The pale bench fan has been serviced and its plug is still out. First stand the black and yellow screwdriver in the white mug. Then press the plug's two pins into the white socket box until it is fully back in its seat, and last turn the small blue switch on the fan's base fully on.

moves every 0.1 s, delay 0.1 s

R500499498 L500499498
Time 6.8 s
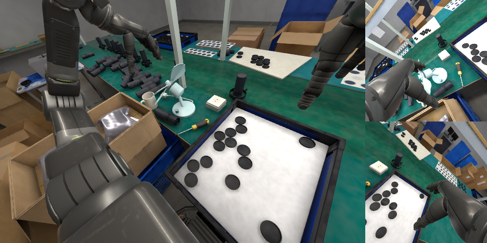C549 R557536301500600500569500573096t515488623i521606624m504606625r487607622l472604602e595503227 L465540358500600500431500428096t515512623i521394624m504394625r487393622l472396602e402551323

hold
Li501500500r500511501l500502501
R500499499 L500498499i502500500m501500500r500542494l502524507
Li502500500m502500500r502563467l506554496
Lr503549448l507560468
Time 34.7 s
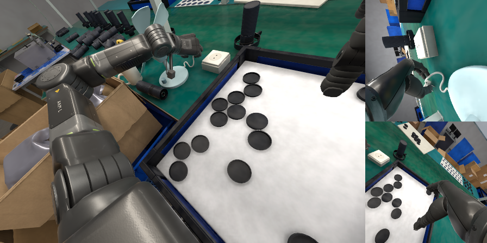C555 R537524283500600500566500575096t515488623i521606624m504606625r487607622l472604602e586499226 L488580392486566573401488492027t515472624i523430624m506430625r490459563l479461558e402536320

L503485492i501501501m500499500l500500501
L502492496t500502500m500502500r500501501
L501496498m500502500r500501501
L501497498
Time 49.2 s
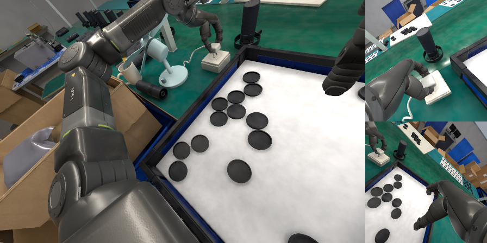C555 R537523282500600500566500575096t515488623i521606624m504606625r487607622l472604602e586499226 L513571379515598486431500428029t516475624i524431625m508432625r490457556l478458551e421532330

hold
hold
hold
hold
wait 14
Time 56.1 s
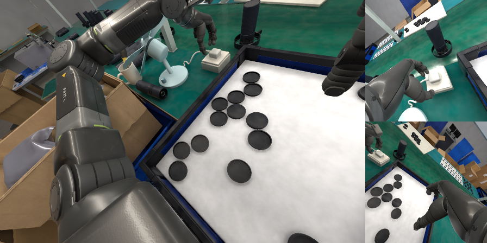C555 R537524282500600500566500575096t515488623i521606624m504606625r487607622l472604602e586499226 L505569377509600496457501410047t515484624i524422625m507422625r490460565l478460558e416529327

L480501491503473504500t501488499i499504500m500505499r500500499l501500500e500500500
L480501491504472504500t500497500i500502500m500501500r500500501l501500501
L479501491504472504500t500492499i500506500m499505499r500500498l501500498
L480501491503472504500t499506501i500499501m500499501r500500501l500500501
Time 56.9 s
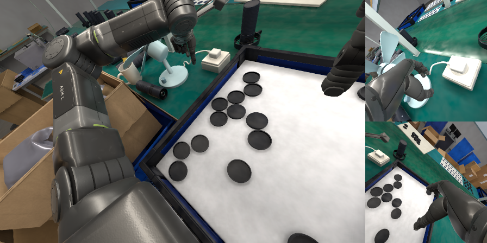C555 R537524283500600500566500575096t515488623i521606624m504606625r487607622l472604602e586499226 L489571371499600508528509404042t515481625i524425626m507425625r490460566l479461559e418526327

L480501491503472505500i500501500m500501500
L480502491502473504500e516484501
L479502492502472504500t500499500e515480499
L477499492503472504500e514480498
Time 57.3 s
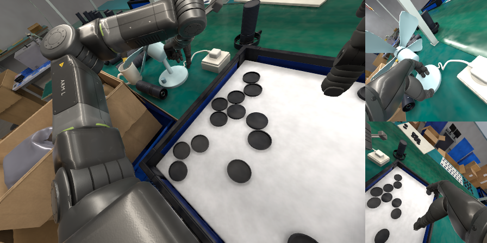C555 R537524283500600500566500575096t515488623i521606624m504606625r487607622l472604602e586499226 L479572368489599510566515426041t515482625i524426625m507425625r490460566l479461559e424520328

L475500492503472504500m500501500e514483498
L473499492503472504500t500499500i500501500e510482496
L470500493503473504500t500499500e507481494
L463498495503477503500e497483491
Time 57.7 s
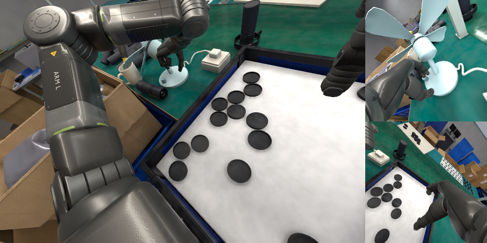C555 R537524283500600500566500575096t515488623i521606624m504606625r487607622l472604602e586499226 L468573365480598508588522458039t515480625i524426625m507426625r490460566l479461559e428513326

L460499497502482502500e488490491
L470504498501489501500e489494493
L484509500500495501500e500494497
L494508500e506492498
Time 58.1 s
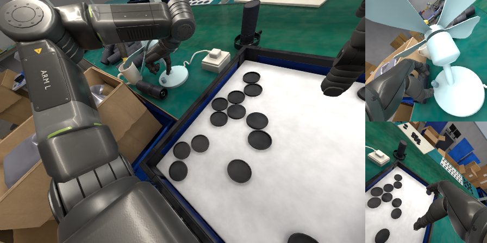C555 R537524283500600500566500575096t515488623i521606624m504606625r487607622l472604602e586499226 L456574365477597507594524474039t515480625i524427625m507426625r490460566l479461559e424510323

L498504500e506494499
Le505495499
L499499498
Le504496499
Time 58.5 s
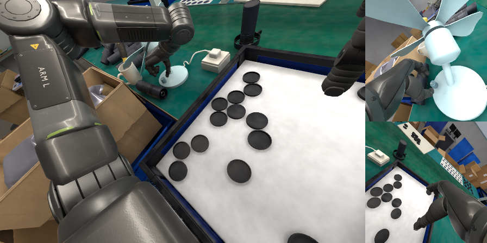C555 R537524283500600500566500575096t515488623i521606624m504606625r487607622l472604602e586499226 L455576365476597506594524475039t515480625i524427625m507426625r490460566l479461559e425507322

L500499499
hold
hold
hold
L499506500t500497500i500501500m500501500e506498501
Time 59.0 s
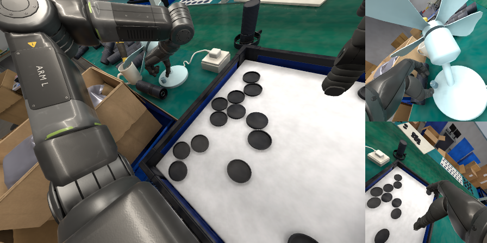C555 R537524282500600500566500575096t515488623i521606624m504606625r487607622l472604602e586499226 L455576365476597506594524475039t515480625i524427625m507426625r490460566l479461559e425506322

L498513501t500489498i500505499m500505499r500500498l500500498e510496501
L497517502t500496500i500504500m500504500r499500500l501500500e509499503
L498515501t500491498i500505499m500505499r500500499l500500499
L499509500t500503501i500500501m500501501r500500501l500500501
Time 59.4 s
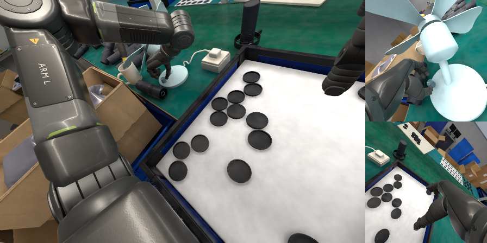C555 R537524283500600500566500575096t515488623i521606624m504606625r487607622l472604602e586499226 L454582366476597506594525475028t515473624i524431625m507430625r490460565l479461559e428506323

L499503499
hold
L500499499t500500501i500503500m500503500
Lt500497500i500507499m500506499
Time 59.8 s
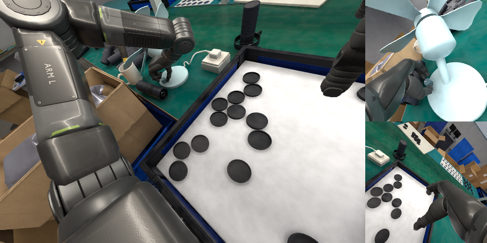C555 R537524283500600500566500575096t515488623i521606624m504606625r487607622l472604602e586499226 L454584366476597506594524475027t515473624i524430626m507431626r490460566l478461559e428506323

Lt500496500m500506499
Lt500496500i500506500m500505500
Lt500501500m500505500
Li500504500m500499500
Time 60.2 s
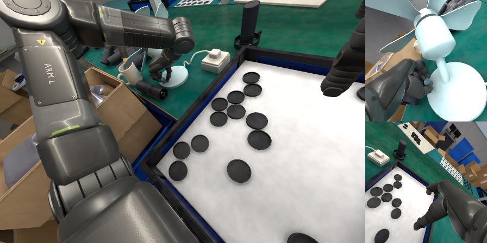C555 R537524283500600500566500575096t515488623i521606624m504606625r487607622l472604602e586500226 L454584366477597506594524474018t515470624i524437625m507437625r490460566l478461559e428506323

Lt501489497i499504499m499505498r500500499l500500499
Lt502476492i498508496m499510495r500500497l501500497
Lt503472490i498510496m499512495
Lt502477492i499509496m500510495r500500497l501499497
Lt503476491i498511496m500512495r500500497
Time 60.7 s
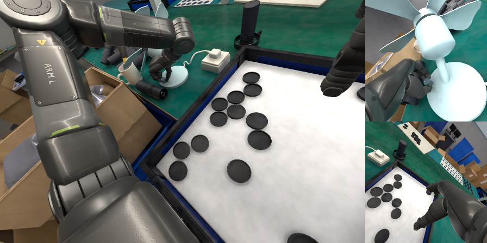C555 R537524283500600500566500575096t515488623i521606624m504606625r487607622l472604602e586499226 L454584366477597506594524474014t515468624i524440625m506438625r490460563l479460556e428506323

Lt503473489i498512496m500513494l500500498
Lt503471488i498512495m499514493r500500497l500500498
Li498513495l500500498
L500498499501504500500r500499497l500499498
L502498499501510500500l500499498
L504498499500517500500
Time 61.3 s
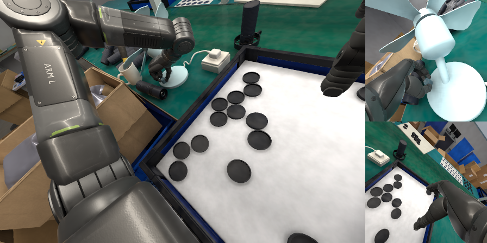C555 R537524283500600500566500575096t515488623i521606624m504606625r487607622l472604602e586499226 L454584366477597507593524471013t515467624i524440625m506438625r490459558l478459553e427506323

L505498499500523500500t502480492i498509497m500511495r500499498l500499498
L506498500501527500500t502479492m500512495l500499499
L506498500501529500500t503476491i498511496m500514494r499499499
R500499499 L505498500500530500500t503473489i498513495m500516493r499498499
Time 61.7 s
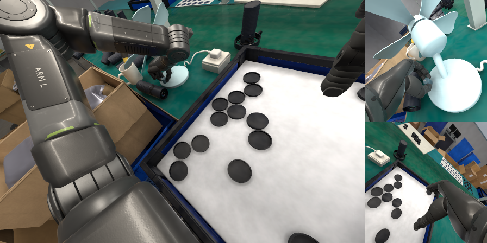C555 R537524283500600500566500575096t515488623i521606624m504606625r487607622l472604602e586500226 L456584366480597513582524447013t515467623i524440625m506438625r490458556l478458551e422506321

L504498500500530500500
L503498500501531500500r500499500
L502498499501530500500e460517481
R501499499 L501498499501529500500
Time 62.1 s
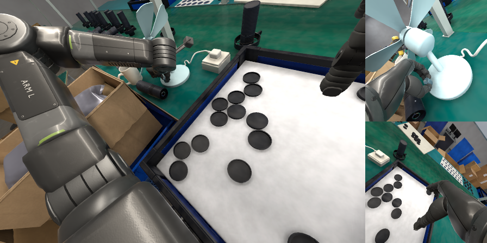C555 R537524283500600500566500575096t515488623i521606624m504606625r487607622l472604602e586500226 L457584367488597521549524416013t514467624i524440625m507438625r490457556l478458551e404512313

L501498499500529500500e469505474
R501499498 L500498499500526500500
L499498499501522499500
L498498499501516499500
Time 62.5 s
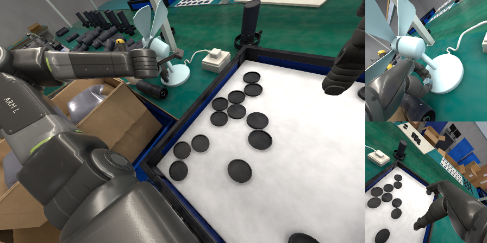C555 R537524283500600500566500575096t515488623i521606624m504606625r487607622l472604602e586500226 L457584367495597523518524405013t517467624i524440625m507439625r490457556l478458551e396512305

hold
Li497513495m499513494
L501498499
Lt497473489
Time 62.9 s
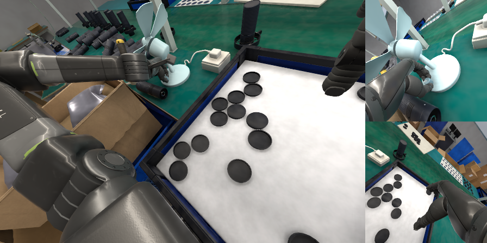C555 R537524283500600500566500575096t515488623i521606624m504606625r487607622l472604602e586500226 L457584367499597524505524403012t519467624i524440625m506440625r490457556l478458551e393509299

hold
hold
Lt497483494i498508497m500508496
L500497498t500497499i500501499m500501499
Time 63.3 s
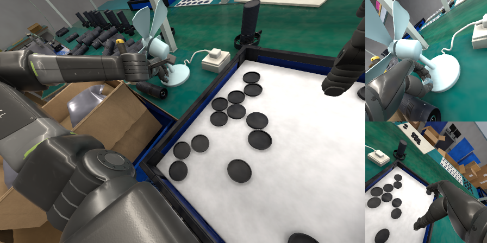C555 R537524283500600500566500575096t515488623i521606624m504606625r487607622l472604602e586499226 L457584366499597524505524403012t519467624i524440625m506440625r490457556l478458551e393509299

Lt500501500i500499500m500499500
L501495498
L502487495t499501500
L505477490i500500499m500500499
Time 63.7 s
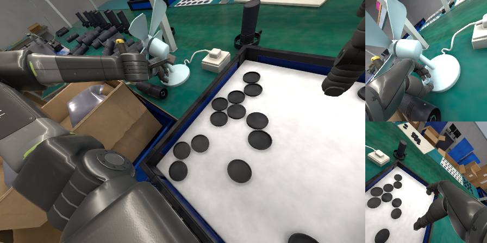C555 R537524283500600500566500575096t515488623i521606624m504606625r487607622l472604602e586499226 L457583366499597524505524403016t519469624i524437625m505438625r490457556l478458551e393509299

L515469480t499506500i500495500m500496499r500501501l500500501
L524466472t498504500i500496500m500496500r500502503l500502504e510482496
L530469467t497508501i500492501m501492501r500502506l501503504e515481501
L531473467t498503500i500496500m501497500r500500505l501501503e519480503
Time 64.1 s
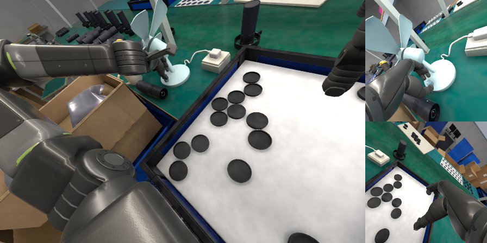C555 R537524283500600500566500575096t515488623i521606624m504606625r487607622l472604602e586500226 L462572360499597525505525403024t518473624i524434625m506434625r490458557l478459552e395503296

L526479473t498507500i500492500m500493500r500500503
L519485480t499511500i500489500m500489500r500500502l500500502
L510491489i500491500r500500502
Lr500500502
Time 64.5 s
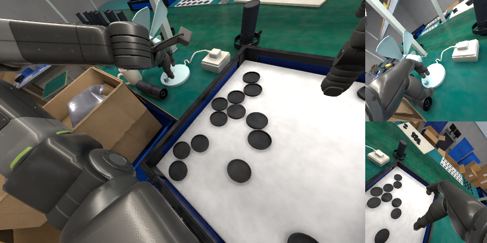C555 R537524283500600500566500575096t515488623i521606624m504606625r487607622l472604602e586499226 L473564349499597525505525403041t515481624i524424625m506425625r490459562l478460556e401496297

Lr500500502l500500502
hold
hold
Lr500501501l501500501
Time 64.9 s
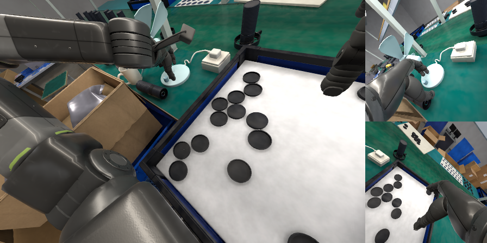C555 R537524283500600500566500575096t515488623i521606624m504606625r487607622l472604602e586499226 L474563348499597524505524403052t515487625i524420625m506420625r490459565l478460558e402495297

hold
hold
hold
hold
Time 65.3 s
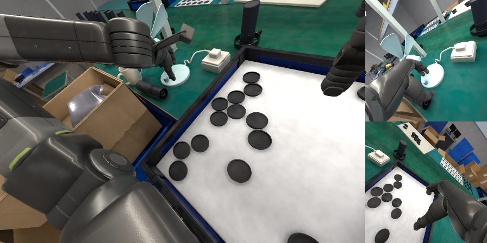C555 R537524283500600500566500575096t515488623i521606624m504606625r487607622l472604602e586499226 L474563348499597524505524403052t515487625i524420625m506420625r490460566l479460559e402495297

hold
hold
hold
hold
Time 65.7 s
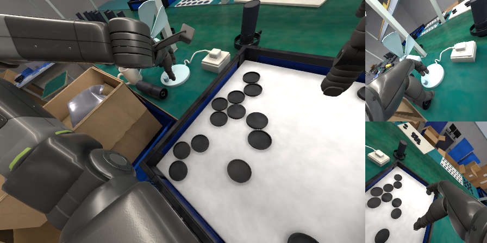C555 R537524283500600500566500575096t515488623i521606624m504606625r487607622l472604602e586499226 L474563348499597524505524403052t515487625i524420625m506420625r490460566l479460559e402495297

hold
hold
hold
hold
